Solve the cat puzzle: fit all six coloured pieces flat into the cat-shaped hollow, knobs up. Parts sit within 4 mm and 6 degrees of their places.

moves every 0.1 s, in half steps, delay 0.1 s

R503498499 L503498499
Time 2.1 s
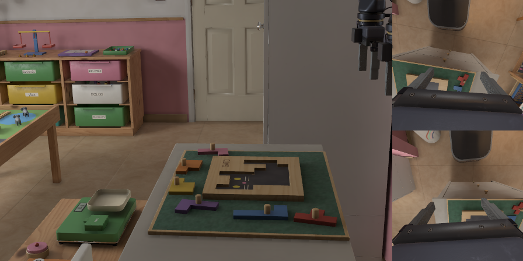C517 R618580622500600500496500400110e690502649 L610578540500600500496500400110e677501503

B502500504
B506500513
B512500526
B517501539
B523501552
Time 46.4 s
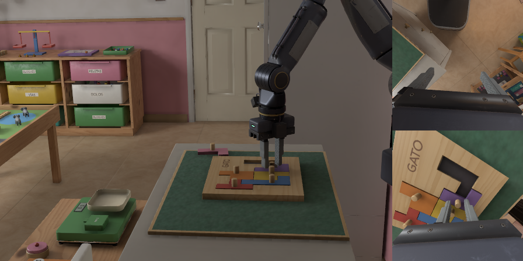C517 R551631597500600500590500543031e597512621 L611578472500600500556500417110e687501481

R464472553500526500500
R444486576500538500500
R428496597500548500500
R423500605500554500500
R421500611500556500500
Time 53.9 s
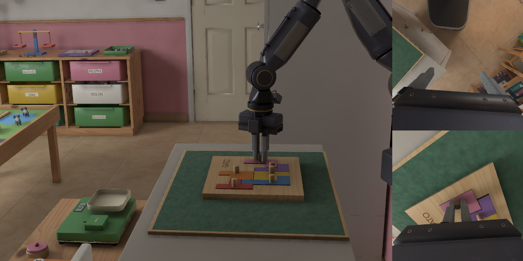C517 R546635613500600500585500448013e594514620 L611578472500600500556500417110e687501481

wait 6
R502500501500500500517
hold
hold
hold
hold
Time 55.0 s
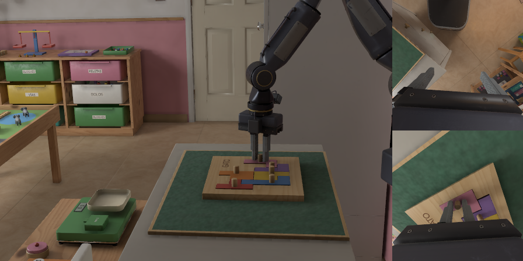C517 R546635613500600500585500448030e593514620 L611578472500600500556500417110e687501481

hold
R503492499
R503482499
R506460499
R511432498
R528412494
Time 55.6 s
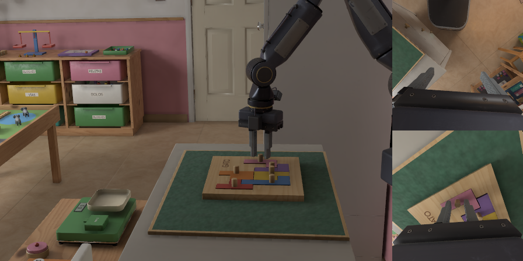C517 R546629613500600500585500448030e600510620 L611578472500600500556500417110e687501481

R544402490
R554408490
R557422489
R544450490
R528476494
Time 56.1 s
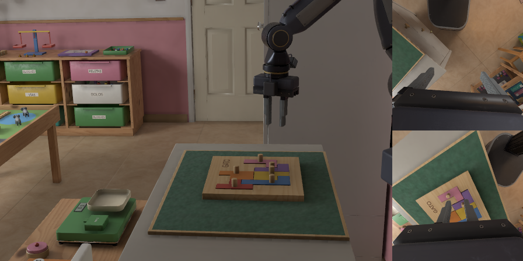C517 R558606611499600500585501448030e622501618 L611578472500600500556500417110e687501481

R514494497
hold
hold
hold
hold
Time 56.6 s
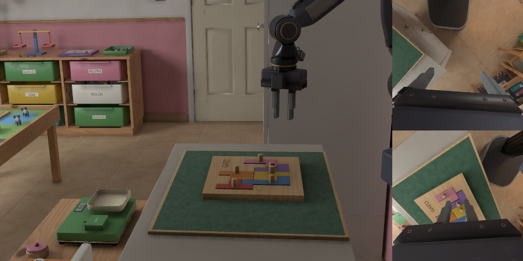C517 R560605610500600500585500448030e624501618 L611578472500600500556500417110e687501481

hold
hold
hold
hold
hold
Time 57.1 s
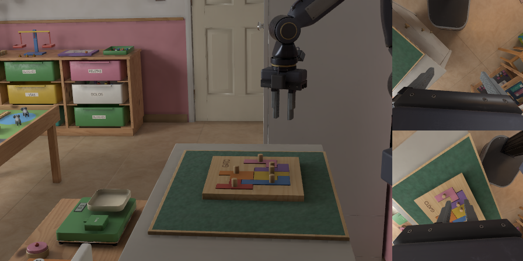C517 R560605610500600500585500448030e624501618 L611578472500600500556500417110e687501481

done
